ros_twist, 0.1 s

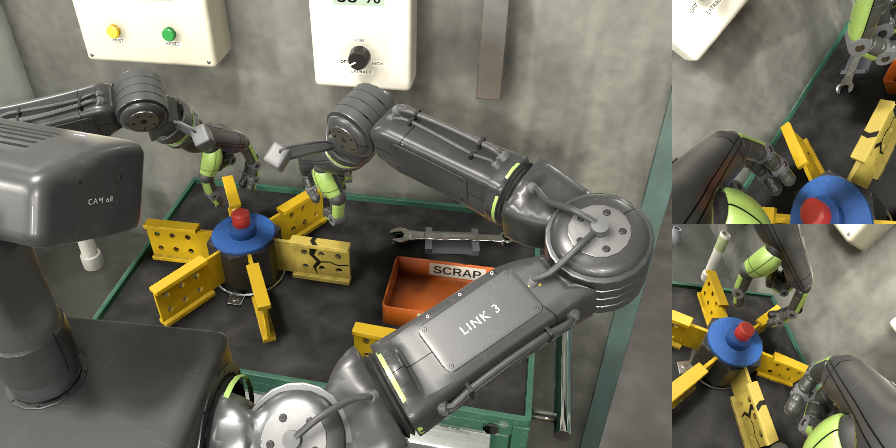R 450 -152 1163, 1 0 -100, 80 60 1, 14, tips 17 26 106, 17 68 108, 6 44 74, -10 40 66, -21 39 59. L 525 10 1134, 0 0 -100, -83 55 0, 42, tips 15 -19 124, 24 -75 125, 6 -75 125, -10 -40 66, -21 -39 60. Base. Camera -324 -349 1762, 77 18 -62, 18 -98 -6

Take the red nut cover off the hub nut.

right_twist: {linear: {x: 0.000, y: 0.000, z: 0.000}, angular: {x: 0.00, y: 0.00, z: 0.00}}
right_gripper: {position: 0.015}
right_thumb: {thumb_x: 0.000, thumb_y: 0.000, thumb_z: 0.000}
right_index: {index_x: 0.000, index_y: 0.000, index_z: 0.000}
right_middle: {middle_x: 0.000, middle_y: 0.000, middle_z: 0.000}
right_ring: {ring_x: 0.000, ring_y: 0.000, ring_z: 0.000}
right_little: {little_x: 0.000, little_y: 0.000, little_z: 0.000}
left_twist: {linear: {x: 0.000, y: -0.003, z: -0.025}, angular: {x: 0.00, y: 0.00, z: 0.00}}
left_gripper: {position: 0.041}
left_thumb: {thumb_x: 0.000, thumb_y: 0.000, thumb_z: 0.000}
left_index: {index_x: 0.000, index_y: 0.000, index_z: 0.000}
left_middle: {middle_x: 0.000, middle_y: 0.000, middle_z: 0.000}
left_ring: {ring_x: 0.000, ring_y: 0.000, ring_z: 0.000}
left_little: {little_x: 0.000, little_y: 0.000, little_z: 0.000}
cmd_vel: {linear: {x: 0.000, y: 0.000}, angular: {z: 0.00}}
